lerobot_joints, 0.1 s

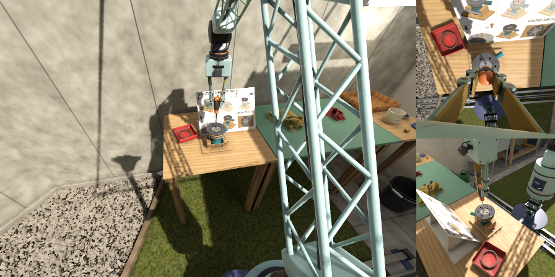R joints 0 35 89 0 56 13, 851 -4 309, -1 0 -100, -22 -97 0, 31. Torso joints 162. Base. Camera 62 194 778, 73 -14 -67, -19 -98 0
{"j1.pos": 0.3, "j2.pos": 34.9, "j3.pos": 89.5, "j4.pos": 0.1, "j5.pos": 56.0, "j6.pos": 12.6, "grip.pos": 18, "t1.pos": 161.5, "forward.pos": 0.0, "left.pos": 0.0, "turn_left.pos": 0.0}

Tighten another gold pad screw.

{"j1.pos": 0.1, "j2.pos": 34.4, "j3.pos": 89.7, "j4.pos": 0.0, "j5.pos": 56.1, "j6.pos": -0.2, "grip.pos": 1, "t1.pos": 161.7, "forward.pos": 0.0, "left.pos": 0.1, "turn_left.pos": 0.0}
